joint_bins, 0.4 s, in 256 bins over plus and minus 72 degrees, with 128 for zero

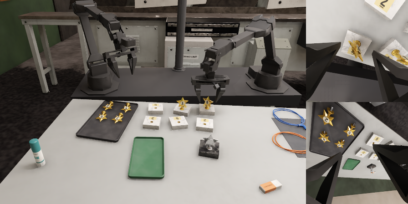R joints 36 -24 125 0 58 -1, 305 -293 164, 30 22 -93, -60 80 -1, 64. L joints 53 35 65 0 81 -127, 365 60 66, -1 2 -100, -1 -100 -2, 66. Camera 1206 -180 526, -87 0 -49, 1 100 0

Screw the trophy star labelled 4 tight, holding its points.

128 128 128 128 128 128 249 128 128 128 128 128 208 254
